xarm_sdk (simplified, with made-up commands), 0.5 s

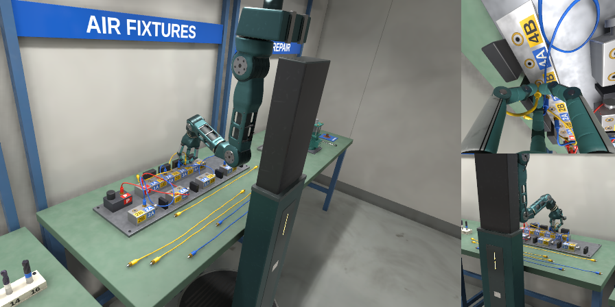R 416 -68 85, 14 9 -99, -62 79 -2, 6, tips 0 -10 150, 9 5 149, -11 7 151. Base. Camera -463 875 730, 50 -76 -41, -80 -59 12
arm.set_servo_cartesian([416.0, -68.0, 85.2, -179.1, 9.7, -141.7])
arm.set_gripper_position(32)
arm.move_thumb(0.0, -10.2, 150.1)
arm.move_index(8.6, 4.9, 149.4)
arm.move_middle(-11.4, 6.6, 151.2)
base.move(0.0, 0.0, 0.0)

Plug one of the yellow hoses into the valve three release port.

arm.set_servo_cartesian([416.5, -66.7, 68.9, -179.3, 9.7, -141.8])
arm.set_gripper_position(181)
arm.move_thumb(0.0, 16.0, 131.9)
arm.move_index(-24.1, -13.9, 119.0)
arm.move_middle(24.6, -14.4, 118.3)
base.move(0.1, 0.0, 0.0)
